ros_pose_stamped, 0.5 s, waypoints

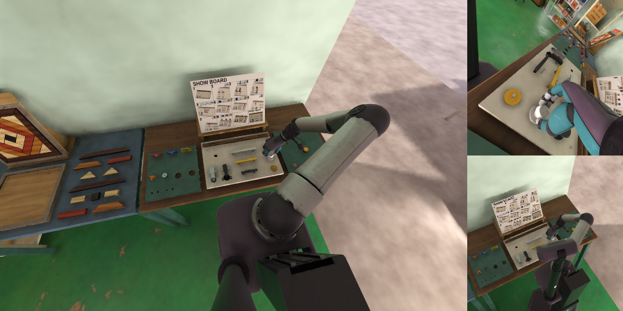R 429 -171 932, -2 0 -100, -9 100 0, 25, tips 14 24 124, 24 64 125, 6 65 125, -10 42 56, -22 42 51. Base. Head -12 60. Camera 7 138 1752, 49 -10 -87, -20 -98 0
pose: {position: {x: 0.4291, y: -0.1708, z: 0.9320}, orientation: {x: 0.045, y: -0.999, z: 0.000, w: 0.008}}
gripper: {position: 0.0250}
thumb: {thumb_x: 0.0143, thumb_y: 0.0243, thumb_z: 0.1242}
index: {index_x: 0.0238, index_y: 0.0636, index_z: 0.1255}
middle: {middle_x: 0.0064, middle_y: 0.0650, middle_z: 0.1249}
ring: {ring_x: -0.0097, ring_y: 0.0425, ring_z: 0.0558}
little: {little_x: -0.0219, little_y: 0.0416, little_z: 0.0513}
base: {forward: 0.0000, left: 0.0000, turn_left: 0.000}
head: {pan: -0.201, tilt: 1.049}

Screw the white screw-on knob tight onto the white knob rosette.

pose: {position: {x: 0.4315, y: -0.1710, z: 0.9315}, orientation: {x: -0.537, y: -0.844, z: -0.008, w: 0.002}}
gripper: {position: 0.0098}
thumb: {thumb_x: 0.0155, thumb_y: 0.0373, thumb_z: 0.1213}
index: {index_x: 0.0225, index_y: 0.0560, index_z: 0.1232}
middle: {middle_x: 0.0064, middle_y: 0.0610, middle_z: 0.1239}
ring: {ring_x: -0.0098, ring_y: 0.0427, ring_z: 0.0555}
little: {little_x: -0.0215, little_y: 0.0416, little_z: 0.0514}
base: {forward: 0.0001, left: 0.0001, turn_left: 0.000}
